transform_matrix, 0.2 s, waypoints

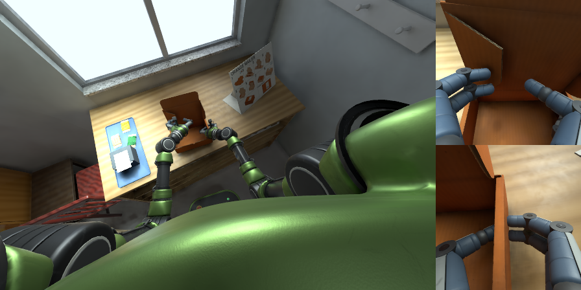R 596 -100 811, 78 6 -62, 8 -100 -1, 4, tips 0 -16 128, 12 5 130, -12 5 129. L 616 60 931, 90 -3 -43, -4 -100 0, 43, tips 0 31 130, 12 -32 130, -12 -27 129. Base. Camera 85 -17 1647, 40 -12 -91, -29 -96 0
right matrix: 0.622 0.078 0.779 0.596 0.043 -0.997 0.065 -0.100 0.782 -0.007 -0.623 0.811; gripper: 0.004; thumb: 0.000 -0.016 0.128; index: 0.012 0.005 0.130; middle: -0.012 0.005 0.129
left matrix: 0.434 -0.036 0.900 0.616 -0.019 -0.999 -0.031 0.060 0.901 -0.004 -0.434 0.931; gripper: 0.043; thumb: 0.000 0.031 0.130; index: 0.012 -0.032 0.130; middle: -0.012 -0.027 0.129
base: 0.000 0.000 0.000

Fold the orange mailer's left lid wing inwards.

right matrix: 0.573 0.075 0.816 0.596 0.045 -0.997 0.060 -0.097 0.818 0.003 -0.575 0.799; gripper: 0.000; thumb: 0.000 -0.002 0.119; index: 0.012 -0.006 0.123; middle: -0.012 -0.004 0.123
left matrix: 0.433 -0.062 0.899 0.640 -0.030 -0.998 -0.054 0.051 0.901 -0.004 -0.434 0.931; gripper: 0.042; thumb: 0.000 0.032 0.130; index: 0.012 -0.027 0.130; middle: -0.012 -0.030 0.130
